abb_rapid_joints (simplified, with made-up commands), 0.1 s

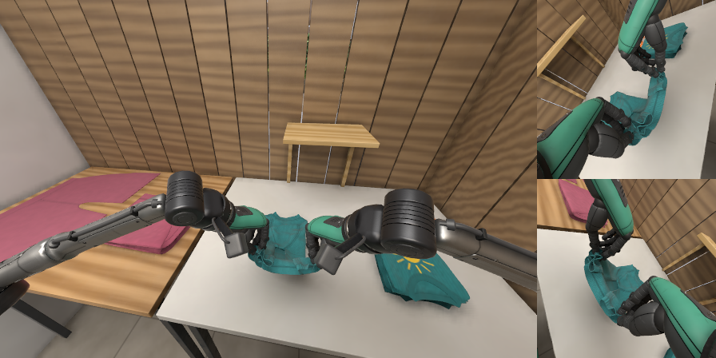R joints 67 51 -63 136 56 -79 43, 382 -52 984, -2 0 -100, 81 58 -2, 0, tips 15 38 126, 21 52 126, 3 53 126, -13 47 122, -28 49 109. L joints 55 57 -50 137 60 -78 30, 387 93 982, -2 2 -100, -77 63 3, 0, tips 17 -47 121, 25 -59 127, 5 -52 124, -13 -49 121, -27 -50 110. Torso joints 267. Base. Camera 136 14 1342, 83 13 -54, 15 -99 -2
T_ROB_R: MoveAbsJ [66.8,51.0,-62.9,136.2,56.2,-78.6,43.1], v10, fine, tool0;
T_ROB_R: g_MoveTo 0.0;
T_ROB_R: Set_thumb [14.8,38.3,125.6];
T_ROB_R: Set_index [21.1,51.8,126.0];
T_ROB_R: Set_middle [3.2,52.6,125.9];
T_ROB_R: Set_ring [-12.7,46.6,121.7];
T_ROB_R: Set_little [-28.0,48.7,109.2];
T_ROB_L: MoveAbsJ [55.0,56.6,-49.8,136.5,60.5,-77.5,30.2], v10, fine, tool0;
T_ROB_L: g_MoveTo 0.0;
T_ROB_L: Set_thumb [17.2,-47.4,121.3];
T_ROB_L: Set_index [24.7,-59.1,126.9];
T_ROB_L: Set_middle [4.6,-51.8,124.4];
T_ROB_L: Set_ring [-12.9,-48.7,121.2];
T_ROB_L: Set_little [-27.2,-49.8,109.5];
Set_torso [266.9];
Set_base [0.0,0.0,0.0];

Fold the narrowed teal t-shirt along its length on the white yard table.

T_ROB_R: MoveAbsJ [68.4,49.7,-62.1,134.1,58.4,-80.2,42.2], v100, fine, tool0;
T_ROB_R: Set_thumb [21.1,81.0,102.1];
T_ROB_R: Set_index [18.5,28.6,114.7];
T_ROB_R: Set_middle [4.7,40.1,119.8];
T_ROB_R: Set_ring [-12.7,47.3,121.7];
T_ROB_R: Set_little [-27.5,49.4,109.2];
T_ROB_L: MoveAbsJ [56.8,55.1,-49.2,134.6,62.1,-79.3,29.7], v100, fine, tool0;
T_ROB_L: Set_thumb [19.9,-75.3,104.6];
T_ROB_L: Set_index [18.9,-33.7,115.6];
T_ROB_L: Set_middle [5.0,-42.8,120.0];
T_ROB_L: Set_ring [-12.9,-49.1,121.2];
